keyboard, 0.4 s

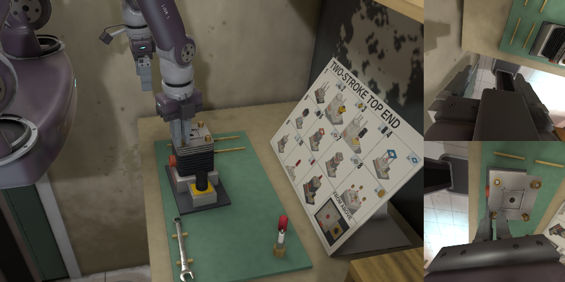R -72 503 716, 0 100 -1, 85 0 52, 13. L -190 457 945, 0 100 0, 30 0 -95, 94. Base. Camera 677, 0 58 81, 100 0 0

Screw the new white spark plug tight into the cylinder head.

R> r9 z15
